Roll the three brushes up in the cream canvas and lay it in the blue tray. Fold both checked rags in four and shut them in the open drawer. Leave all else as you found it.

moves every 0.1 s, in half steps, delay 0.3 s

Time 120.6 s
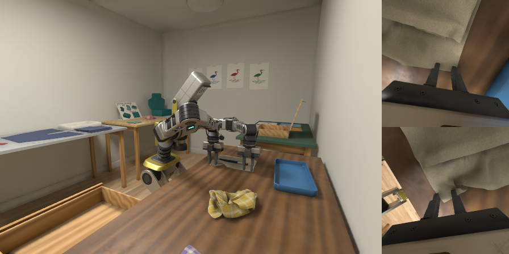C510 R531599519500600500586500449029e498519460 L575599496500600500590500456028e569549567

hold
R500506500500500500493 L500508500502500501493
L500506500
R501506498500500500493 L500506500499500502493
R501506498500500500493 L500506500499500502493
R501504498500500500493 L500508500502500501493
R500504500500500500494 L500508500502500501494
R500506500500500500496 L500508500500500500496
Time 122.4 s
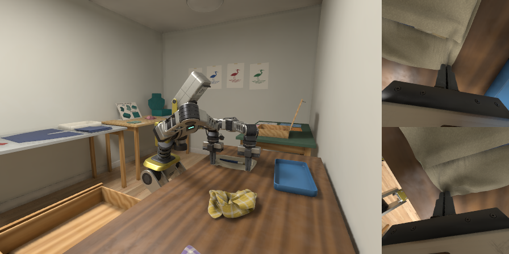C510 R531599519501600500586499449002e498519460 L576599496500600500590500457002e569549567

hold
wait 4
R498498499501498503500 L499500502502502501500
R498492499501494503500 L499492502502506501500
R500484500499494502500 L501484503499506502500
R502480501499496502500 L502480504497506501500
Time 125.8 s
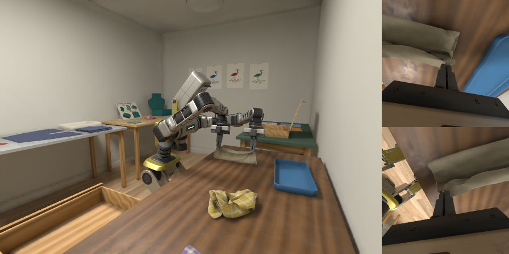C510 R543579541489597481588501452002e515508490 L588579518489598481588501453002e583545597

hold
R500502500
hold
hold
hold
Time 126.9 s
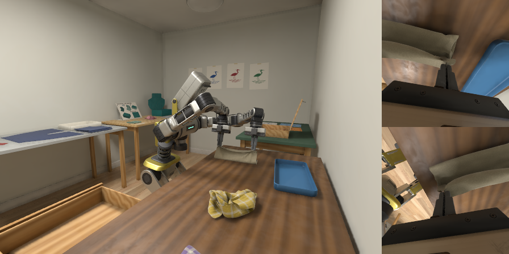C510 R544578545487597478588501452002e518508495 L590578521488597478588500453002e584546601

R500498514 L509496508
R500498512500500500500 L507496507497500501500
hold
L504500500
hold
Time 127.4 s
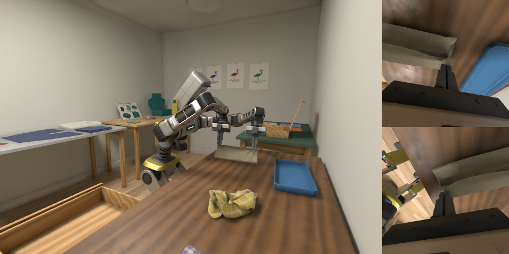C510 R544577549487596476588500453002e519508500 L592577524487596477588500452002e585546604

R496500502
hold
L503500499
R498502503500508500500 L504502500501494498500
R500502504499514497500 L505502503502486501500
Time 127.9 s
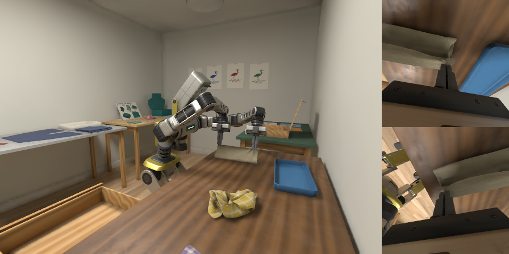C510 R545577550488596475588499453002e519508501 L592577524486596476588501452002e585547604

R501504506499518497500 L506504506503480502500
R500504507499520497500 L506504506502478504500
R500506507498524496500 L506506506504478505500
R502506508499526494500 L506506506504476505500e500494507
R502506508499526494500 L507506507505472503500
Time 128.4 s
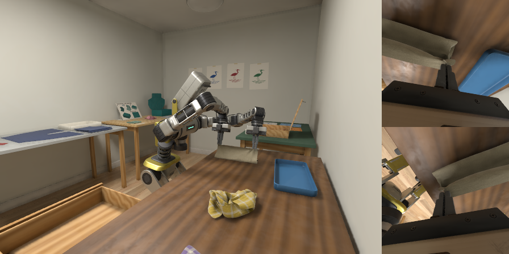C510 R545577550487596476583497444002e519508502 L593577525487596476592503462002e585547605

R501506510499528494500e496490514 L507504507505472503500
R501506510499528494500 L507504507504472505500
R502506508499528494500 L507506507504472505500
R502506508499526494500 L507506507502472504500
R501506510499526494500 L507504507503474502500
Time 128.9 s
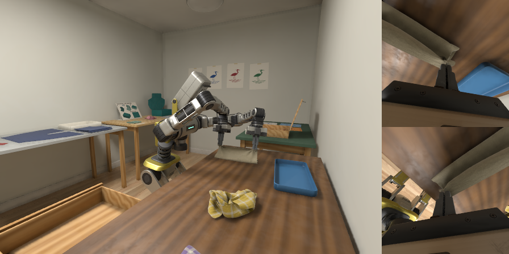C510 R546579552487597477566491426002e518506505 L594579527487597478598509485002e585546607

R499506509499526494500 L507504507503476502500
R500504507498522496500 L507504507503476502500
R498504506499520497500 L507504504503478502500
R498504506501518498500 L507504504503482502500
R497502505500510500500 L506502502502490501500
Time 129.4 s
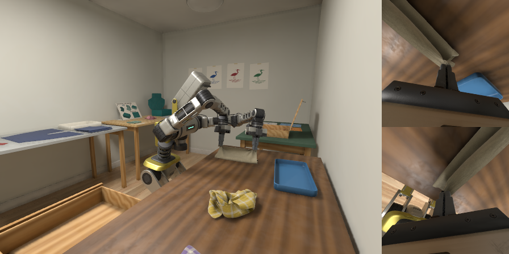C510 R548580554489597478546485413002e518505508 L595580529488597478599514508002e585547609

L504502500
hold
hold
R497504508 L507502504
R501508513 L510506511
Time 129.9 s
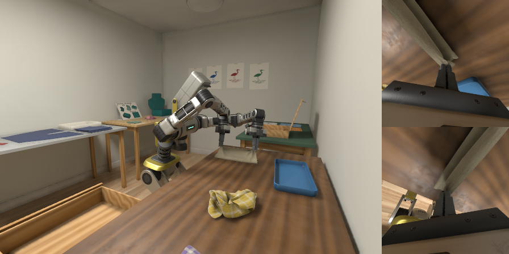C510 R548581555489597478538484409002e518504509 L595581530488597479597516518002e586547609

R504510517 L512508515498498499500
R504510519 L514510516
R506512520 L515510517
R506516520 L514512519499498497500
R506516520503502502500 L514514519
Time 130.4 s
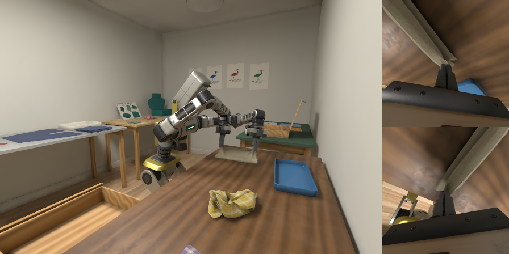C510 R549582557488597478538484409002e519505511 L596582533488597479597516518002e586548611

R503518521 L513516517
R504518519 L514518516
R504518519503500499500e512518508 L514518516502498497500
R504520517e514522500 L513518513
R502520515504500500500e514524500 L511518512
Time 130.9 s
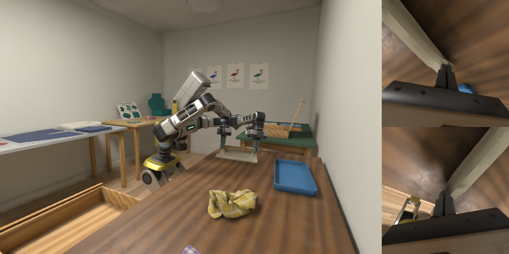C510 R552586562488597479537485408002e522509516 L599586538488597479597516519002e586550616

R502516515e512522500 L510516511
R500512512e510518499 L509512508502500497500
R497508508e507512497 L507506504
L504502500499498497500
hold
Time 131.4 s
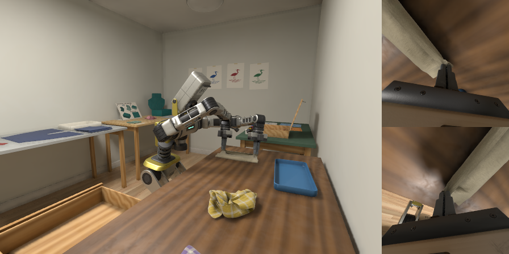C510 R554591566489598481537486408002e525514517 L601591541489597480597515519002e586552619

hold
R498502503502500501500 L506500502
R500504507503500499500 L507502504
R501504510 L507502507
R502504508504500500500e508514495 L505500508
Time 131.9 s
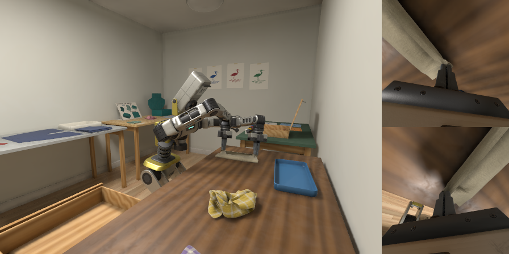C510 R554591567489598481537486408002e526516517 L601591542490598481597514519002e586552620

L504500505
hold
R498500503
hold
hold
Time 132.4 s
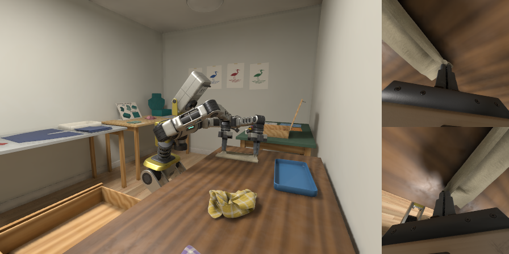C510 R555592568491598483537488408002e527518517 L602592544490598481597514519002e586553622

R500500500500500500500
hold
hold
hold
hold
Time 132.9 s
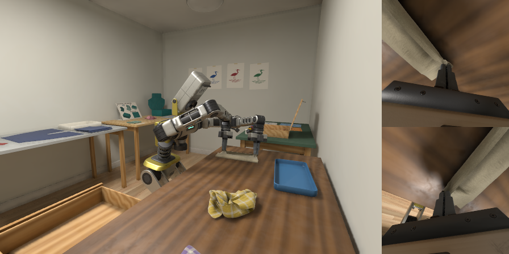C510 R556592568491598483537487408002e527518517 L602592544490598481597514520002e586553622

R497500501500500500526
hold
hold
hold
hold
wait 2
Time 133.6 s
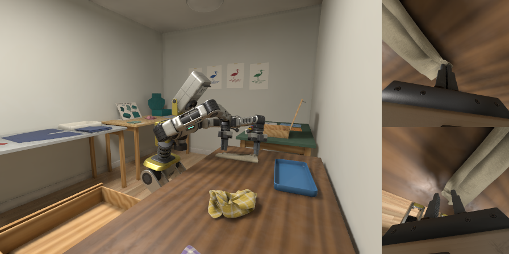C510 R555592568491598483538487408028e527517517 L602592544491598480597513520002e585553622

hold
R498478503503494502500
R497456508506488502500
R498458506507482500500
R498470503507480500500
R497480501504476500500
R498484499504474500500
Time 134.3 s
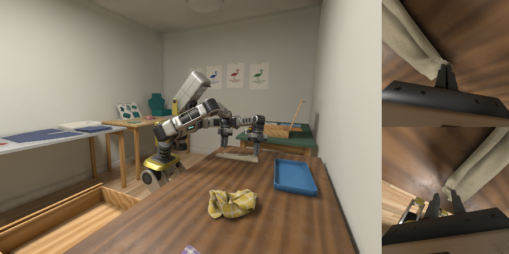C510 R555586569492599485543491410028e526516516 L602592543491598480597513520002e586553622

R498488496504472500500
R495490492504470500500
R495488492504470500500
R494490491504468500500
R491492487507468500500
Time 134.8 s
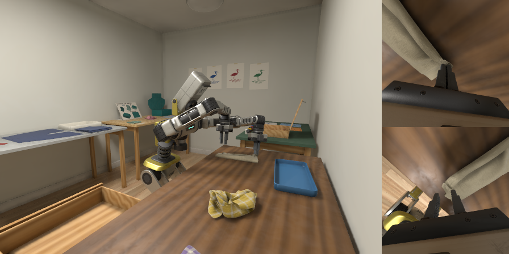C510 R554581569495599489564495423028e525515512 L602592543491598480597513520002e585553622

R490492486507466500500
R491492485504466500500
R491494485504466500500
R490496482504464500500
R488494481507464500500
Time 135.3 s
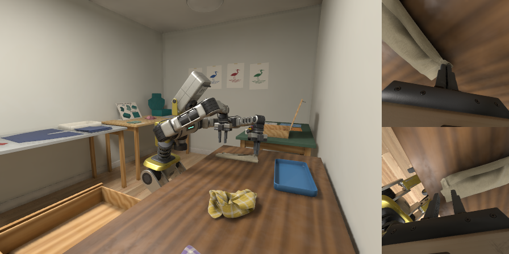C510 R552578566498600493585498447028e524515505 L602592543491598480597513520002e586553622

R488494481507464500500
R488496481504464500500
R488496481503464502500
R490496479502464501500
R492496476500464500500
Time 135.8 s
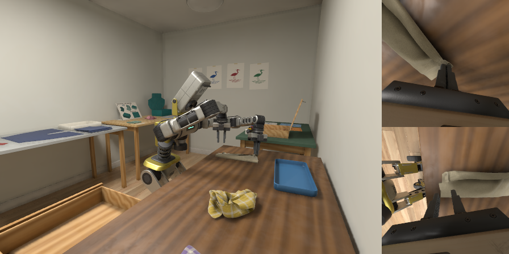C510 R549577560500600498598500479028e523517495 L602592543491598480597513520002e586553622

R492494476500464500500
R490496475500466500500e490502475
R491496473500466500500e487500475
R491496473500466500500e490506475
R491496473499468502500
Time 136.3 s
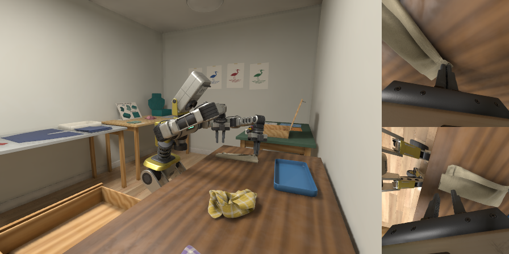C510 R546575554500600499599500514028e521519488 L602592544491598480597513520002e586553622

R491496473500470500500
R491498473500470500500
R491498473500470500500
R493498474500472500500
R493498474500476500500
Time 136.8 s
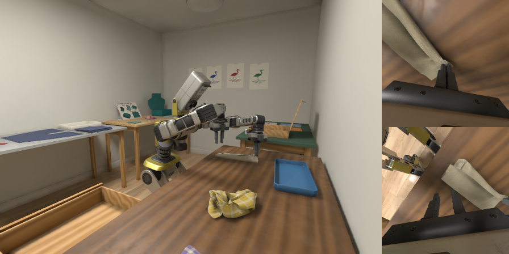C510 R544574547500600499590500544028e518521480 L602592544491598480597513520002e586553622

R493500477499478502500
R495500478499480502500
R496500481500482500500
R496500488500488500500
hold
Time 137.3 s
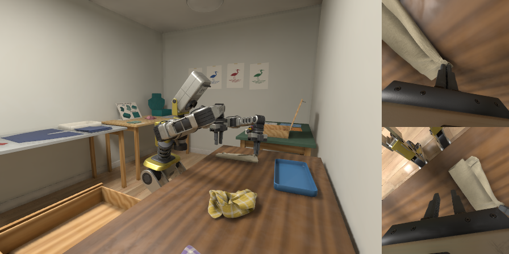C510 R542574540500600499576501565028e515524474 L602592543491598480597513520002e586553622

hold
L500498500497496505500
L500496500494490510500
L499496502490486512500
L499496502489484514500
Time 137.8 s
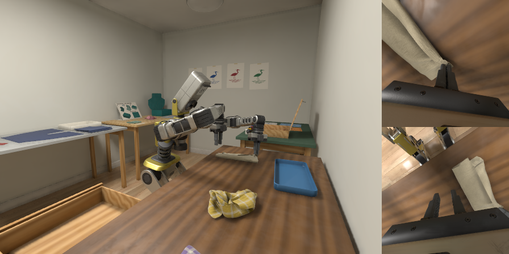C510 R541574538500600499571501570028e514525471 L602592543490597480597514520002e586553622

L500494500488482516500
L503494499487480517500
L502496501485478519500
L502494501485478519500
L502494501485478519500
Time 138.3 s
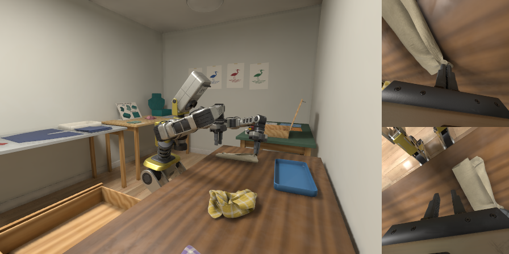C510 R541574538500600499571501570028e514525471 L602590544481593468590529532002e585555625

L503494499485478519500
L503494499483480523500
L502494501484484525500
L502494501483484527500
L500494500483484527500
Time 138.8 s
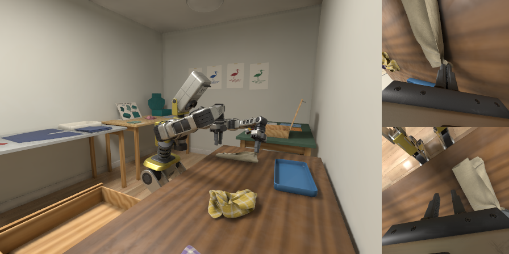C510 R541574538500600499571501570028e514525471 L603589544473583451574550544002e583559632

L502494501483486527500
L504494500483486527500
L504494500484486525500
L503494502485486524500
L503494502485488524500e493510515
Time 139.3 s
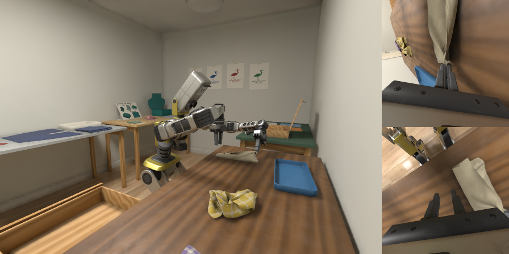C510 R541574538500600499571501570028e514525471 L603587544462565434551574543002e581565636

L506496502483492523500
L506496502484494521500
L506496502485496519500
L508498503487496517500
L506500502489496514500
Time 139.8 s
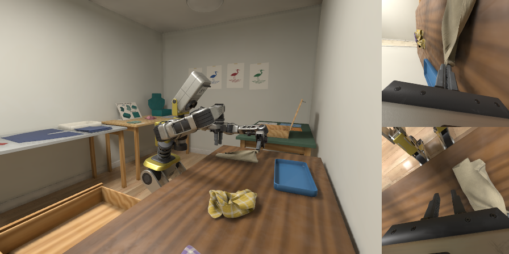C510 R541574538500600499571501570028e514525471 L605586544457545421528589535002e579569640

L504500500493498507500
hold
hold
hold
hold
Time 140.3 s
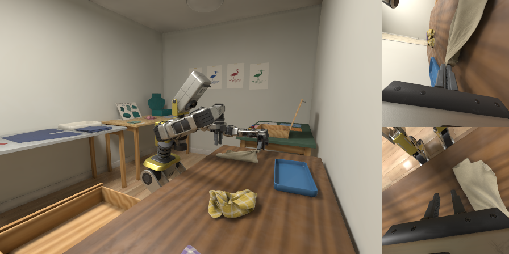C510 R541574538500600499571501570028e514525471 L606585545455531416516595527002e578573639

hold
hold
hold
L500504504508500498500
L499510509516500494500
L498514511521500490500
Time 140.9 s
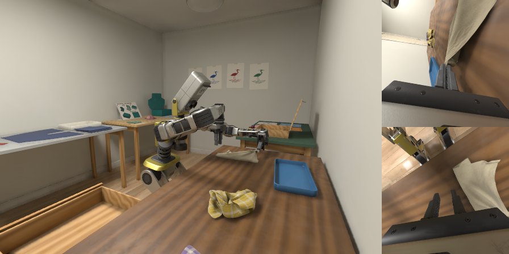C510 R541574538500600499571501570028e514525472 L606585545455531416516595527002e578573639

L497518512522500488500
L499516513524498489500
L500516514524498489500
L500514512521500490500
L499512509517500492500
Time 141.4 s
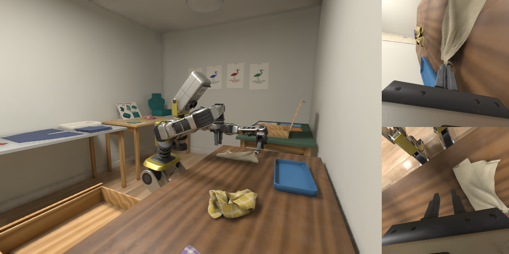C510 R541574538500600499571501570028e514525472 L606589547458548423523588542002e579570641

L500506504510500495500
L501502503
hold
hold
L500500500500500500520
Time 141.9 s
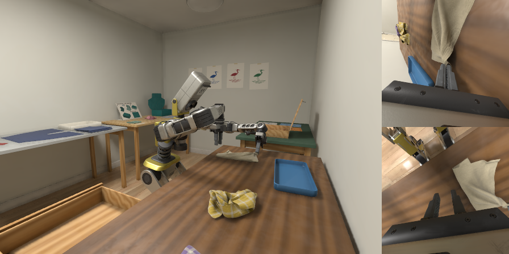C510 R541574538500600499571501570028e514525471 L606591550463562431529578555002e579566642

hold
hold
hold
hold
hold
hold
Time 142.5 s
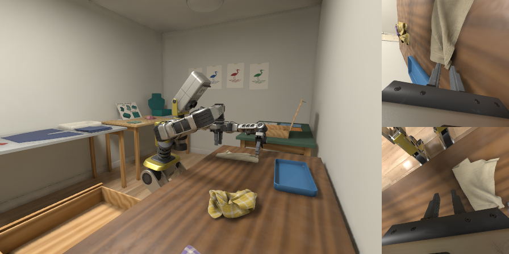C510 R541574538500600499571501570028e514525472 L606591550463562431529578555022e579566642

hold
R496496491500498500540 L505486515502504494500
R493492481501496498540 L511472528506508487500
R491492477501494498540 L512468529508510484500
R491494480500492500540 L507474523508512484500
R492496483503494499539 L500482514506516483500
R493496481503496499500 L494488506505520482500
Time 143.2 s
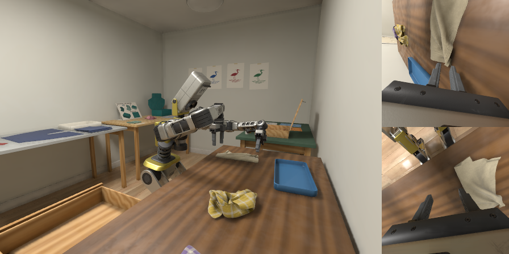C510 R540573535501600500570500571068e512525470 L607587554465567434536575556022e579564643

R495496482501496498500 L488490500505522482500
R495496485501494498500 L486490500506522483500e504482493
R494496487504494498500 L484490499507522481500
R492496486504494498500 L482492498506522480500
R494498487501496498500 L479492496506524480500
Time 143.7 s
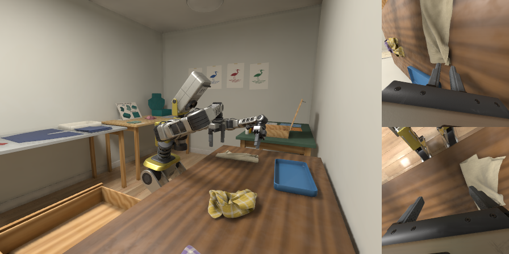C510 R538572530502600501566498575110e508526465 L606583556466576444558564551022e580560641

R496498488501496498500 L477492495507526478500
R494496487504494498500 L477494492507526478500
R494496487504494498500 L475496491507526478500
R494498487504494498500e481502485 L474496493507526478500
R494498487504494498500 L475498491507526478500
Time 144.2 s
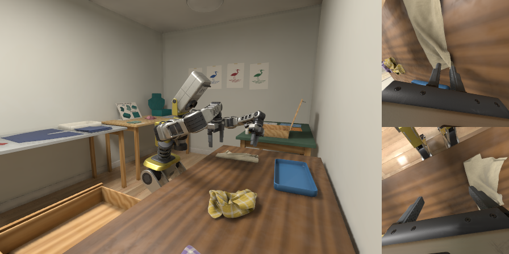C510 R537571526504600504562494578110e504528460 L601581556471585456579547539022e582556639

R494498487502494497500 L475500491507526478500
R495498485502494497500 L475500491507526478500
R494498484504494498500 L475500491507528481500
R492498483506496499500 L475502491510530485500
R494498484507496497500 L475504491510530488500
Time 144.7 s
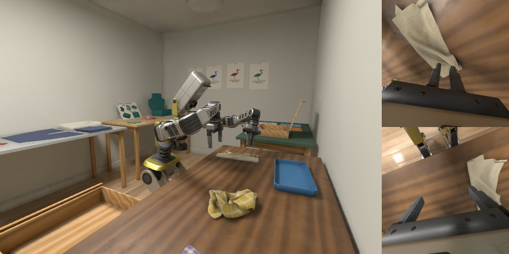C510 R535570523506600507557490582110e499529456 L594580553481593468595526519022e583554636

R495498482505496496500 L475506491510530488500
R493498481505496496500 L475508491512528489500
R492498483504496498500 L476508489511528490500e507488471
R494498484506496499500 L474508488509528489500e504490474
R494498484507496497500 L476510489509526489500e503492476
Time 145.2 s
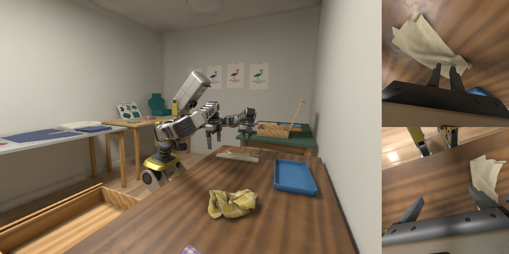C510 R533570518509599513553484583110e492533451 L587581551487597481599512492022e584552630

R494498484505496496500 L478510491510524492500
R495498485504496498500 L479508489508522491500
R494500487504496498500 L479510489508522491500
R494500487504498498500 L480512490507520493500e501484477
R496498488504498498500 L482510491507518493500e500478481
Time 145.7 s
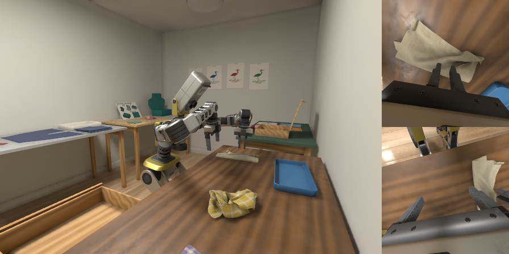C510 R531569513511598518549479585110e485536448 L580584548493600493595504468022e585549622

R496498491503498499500 L485508493506516494500e500482486
R497500493 Le499490490
L498500499501502498500
hold
hold
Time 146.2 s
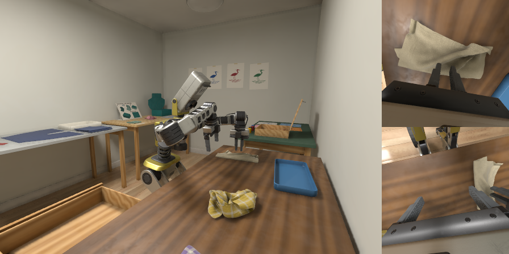C510 R530569510512597522547475585110e480538445 L575586546500600500588500453022e586546616

L499510497499500502540
L500518496499498502540
L500522496500498500540
L500522496500498500535
L499522497
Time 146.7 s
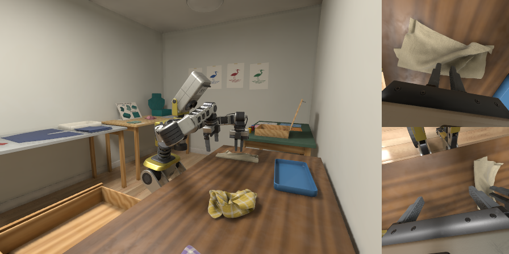C510 R530569510512597522547475585110e479538445 L575588545500600500588500453036e586546615

L499520497500498500500
L499512497
hold
hold
hold
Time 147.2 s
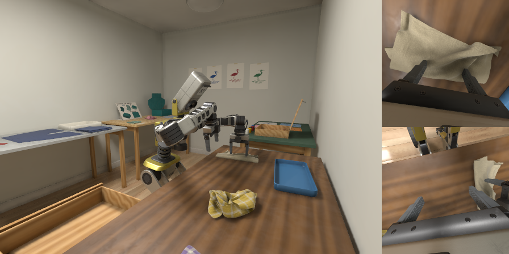C510 R530569510512597521547475585110e479538445 L575593544500600500589500454086e586549615

hold
hold
hold
L500502500
hold
L500500500
hold
L500500500
L500502500
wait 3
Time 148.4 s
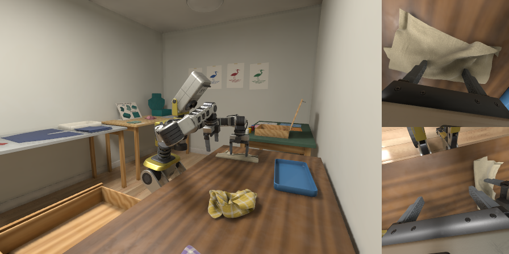C510 R530569510512597522547475585110e479538445 L575594544500600500589500454086e586549615

L500502500
L500504500
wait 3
L498502496
L495502492
L494502487
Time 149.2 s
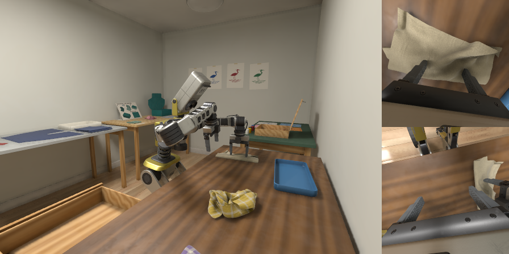C510 R530569510512597521547475585110e479538445 L575594544500600500589500454086e586549615

L492502486
L491502485
L492502483
L490502482
L490504482
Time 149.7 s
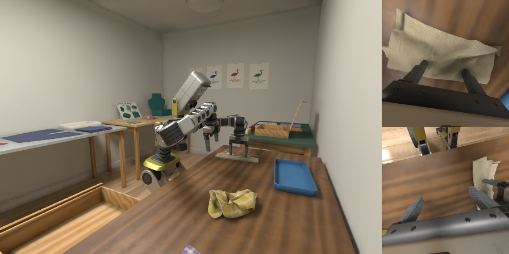C510 R530569510512597521547475585110e479538445 L574594542500600500589500454086e586549612

L491502480
L491504480
L490504482
L490504482
L490502482
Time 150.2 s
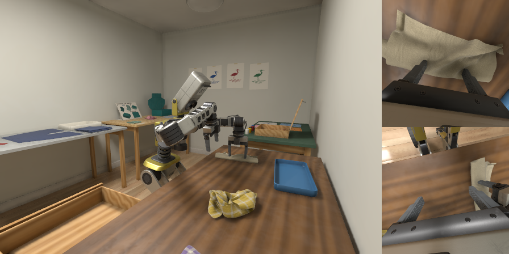C510 R530569510512597521547475585110e479538445 L571594537500600500589500454086e585549607

L491502485
L494502487
L493504489
hold
L499502497
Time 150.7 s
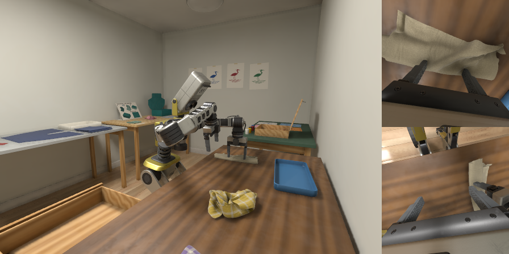C510 R530569510512597521547475585110e479538445 L569594533500600500589500454086e585549602

hold
hold
hold
L499490502498500499500
L501480506
